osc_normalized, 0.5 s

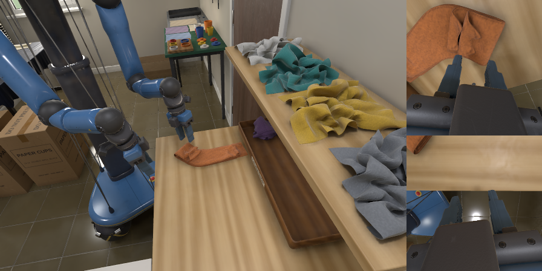R 561 50 104, 8 25 -97, 95 -31 0, 44. L 486 251 72, 18 5 -98, -92 -34 -19, 39. Base. Camera 1118 -66 668, -64 41 -65, 59 80 -8

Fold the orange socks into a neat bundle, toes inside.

[0.000, 0.000, 0.000, 0.000, 0.000, 0.000, 0.07, -0.013, -0.157, -0.187, 0.031, 0.011, -0.179, 0.18, 0.000, 0.000, 0.000]
